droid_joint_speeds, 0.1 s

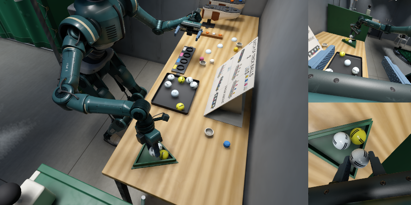R joints 55 63 -50 80 -119 79 -50, 544 -495 76, 30 -16 -94, 83 -45 34, 41. L joints 35 32 -12 93 -62 80 -56, 480 130 249, 0 -100 -7, -100 -1 3, 110. Torso joints 356. Base. Camera 690 -840 794, -25 61 -75, 92 38 0

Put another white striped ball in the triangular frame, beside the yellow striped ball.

[-0.18, -0.04, -0.05, -0.10, -0.05, -0.25, 0.00, 0.66, 0.01, 0.00, -0.01, 0.00, -0.01, 0.00, 0.00, 0.00, -0.001, 0.000, 0.000, 0.00]
